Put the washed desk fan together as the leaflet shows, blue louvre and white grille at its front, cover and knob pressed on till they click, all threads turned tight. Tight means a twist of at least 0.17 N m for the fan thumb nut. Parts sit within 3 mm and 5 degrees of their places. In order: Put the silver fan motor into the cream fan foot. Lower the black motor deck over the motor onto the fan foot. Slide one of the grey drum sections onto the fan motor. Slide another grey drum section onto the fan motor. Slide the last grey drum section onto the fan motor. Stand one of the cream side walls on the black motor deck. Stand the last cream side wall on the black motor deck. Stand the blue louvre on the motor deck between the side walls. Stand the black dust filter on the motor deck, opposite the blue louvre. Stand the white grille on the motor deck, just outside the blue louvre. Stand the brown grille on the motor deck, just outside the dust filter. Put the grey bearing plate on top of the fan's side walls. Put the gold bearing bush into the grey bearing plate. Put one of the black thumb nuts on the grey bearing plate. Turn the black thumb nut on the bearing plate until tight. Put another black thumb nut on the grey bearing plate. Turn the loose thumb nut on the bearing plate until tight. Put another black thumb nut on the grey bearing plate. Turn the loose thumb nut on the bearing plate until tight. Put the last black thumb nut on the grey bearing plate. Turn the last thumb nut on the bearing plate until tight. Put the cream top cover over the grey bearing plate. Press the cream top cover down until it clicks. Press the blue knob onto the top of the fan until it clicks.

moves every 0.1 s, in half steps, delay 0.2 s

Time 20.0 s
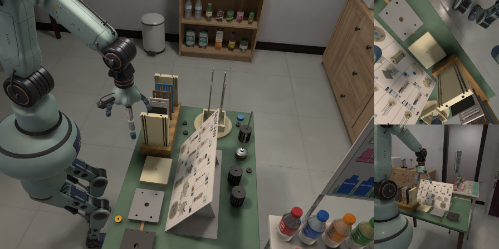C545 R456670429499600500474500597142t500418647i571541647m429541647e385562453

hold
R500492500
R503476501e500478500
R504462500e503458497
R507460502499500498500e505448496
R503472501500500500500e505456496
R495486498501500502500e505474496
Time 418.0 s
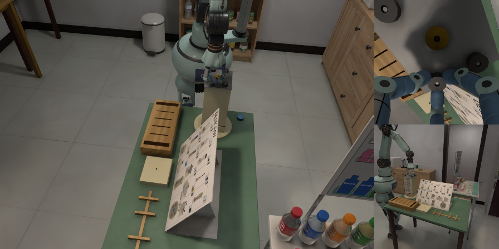C545 R529678495501600499521498402018t500483646i515508646m486509646e529556560

R498498501501608497500
R500498500502610499500
R500498500502608499500
R501498502499608498500
R499498503499608498500
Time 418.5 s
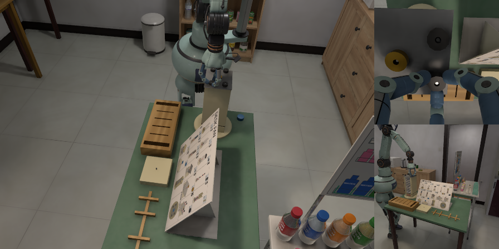C545 R530678495500600499426500432018t500483646i515509646m485509646e529556560

R499498503501610497500
R501498502501610497500
R501498502501610497500
R501498502501608497500
R501498502501608497500
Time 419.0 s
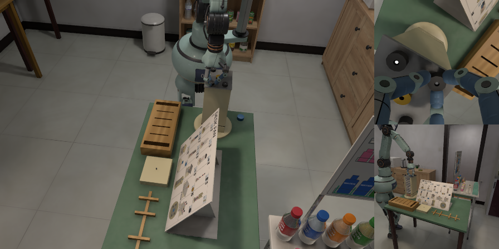C545 R530678495501600499404501528018t500483646i515509646m486509646e529556560

R500498500501608497500
R500496500502610499500
R500496500502602499500
R501498502499564498500
hold
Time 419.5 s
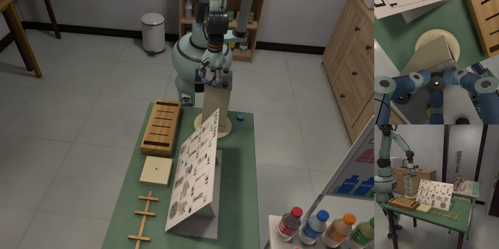C545 R529678495501600499472501596018t500483646i515509646m485509646e529556560

hold
hold
R502498499500496500500t500504498i494498497m504496497
R502498499501486502500t500499500i499500500m501500500
R500498500501452502500t500498500i502501500m498501500
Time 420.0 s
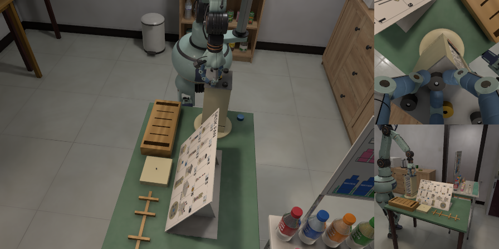C545 R529678495501600498481502598018t500483646i515509646m485508646e529556560

R500498500498416501500t500496500i504502500m497502500
R500498500498400501500t500494500i506503500m495504500
R498500501499398503500i506503500m494504500
R498502501499398503500i504502500m496503500
R500502500499398503500
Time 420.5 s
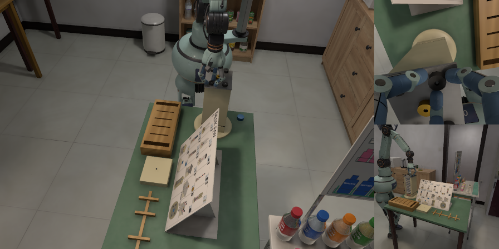C545 R530677495501600499427502568029t500477646i519512646m481511646e529556560

R500500500498398501500
R500500500498396501500
R498500501499398503500
R500500500499398503500
R500500500499398503500
